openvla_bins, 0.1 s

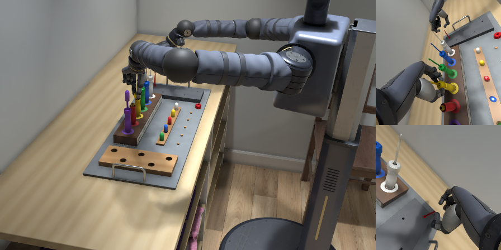R -145 -235 1911, -17 86 48, -98 -12 -13, 13, tips 18 27 106, 17 67 108, 6 43 74, -10 40 66, -22 39 60. L -182 -115 1610, -10 88 47, 26 48 -84, 16, tips 15 -30 124, 25 -62 125, 6 -62 125, -10 -43 56, -22 -41 51. Base. Camera 854, 5 -87 -50

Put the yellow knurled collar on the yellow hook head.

128 128 128 128 128 128 34 128 128 128 128 128 128 128 128 128 128 128 128 128 128 128 128 128 128 129 123 125 4 128 128 128 128 128 128 128 128 128 128 128 128 128 128 128 128 128 128
